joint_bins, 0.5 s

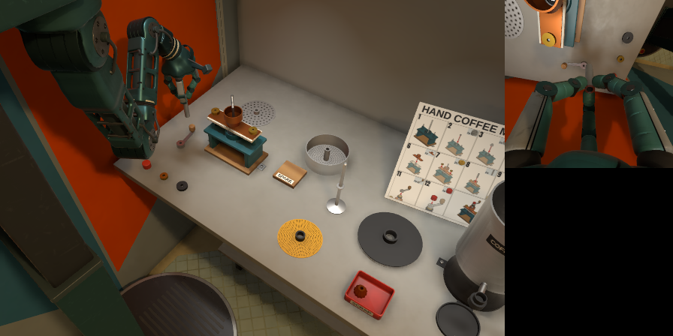R joints -38 11 118 -30 -100 -142, 408 185 1006, 1 1 -100, -97 23 -1, 10, tips 0 -12 152, 12 7 152, -12 7 152. Torso joints 790. Base. Camera -157 -611 1774, 48 45 -75, 67 -74 -2

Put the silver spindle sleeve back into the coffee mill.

176 169 136 150 99 75 0 128 128 128 128 128 128 128 128 128 128 128 128 128
